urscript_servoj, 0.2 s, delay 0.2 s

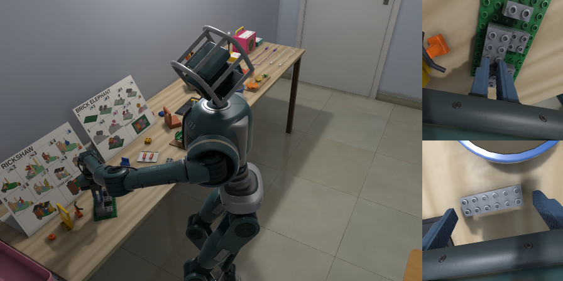R joints 102 114 -130 46 -86 57 -127, -3 -833 44, -11 -23 -97, -89 45 0, 110. L joints 84 10 -105 66 91 -75 -18, 530 38 67, -1 2 -100, -96 -27 0, 12. Torso joints 402. Base. Camera 36 1194 1194, 1 -81 -59, -100 0 -2
servoj([1.7878, 1.9911, -2.2622, 0.8052, -1.5052, 0.9894, -2.2096]) # right
rq_move(0) # right
servoj([1.4693, 0.1716, -1.8269, 1.1506, 1.5849, -1.3032, -0.3089]) # left
rq_move(228) # left
set_torso([0.402])
set_base([0.000, 0.000, 0.0000])

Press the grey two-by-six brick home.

servoj([1.4616, 0.1692, -1.8287, 1.1450, 1.5797, -1.2971, -0.3103]) # left
set_base([0.000, 0.000, 0.0001])
